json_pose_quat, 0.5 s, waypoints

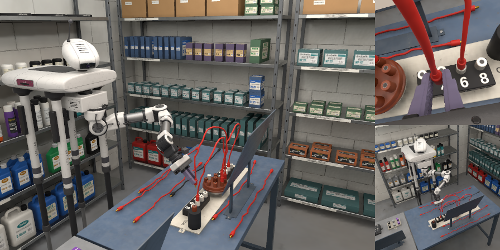R 887 -75 135, 70 0 -71, 0 -100 -1, 15. Base. Camera 1472 -1234 835, -45 84 -31, 88 47 -1
{"arm": {"position": [0.887, -0.075, 0.135], "rotation": [0.002, -0.925, 0.003, -0.380], "gripper": 0.015}, "base": [0.000, 0.000, 0.000]}

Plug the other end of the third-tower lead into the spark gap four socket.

{"arm": {"position": [0.920, -0.075, 0.109], "rotation": [0.000, -0.924, 0.001, -0.382], "gripper": 0.000}}
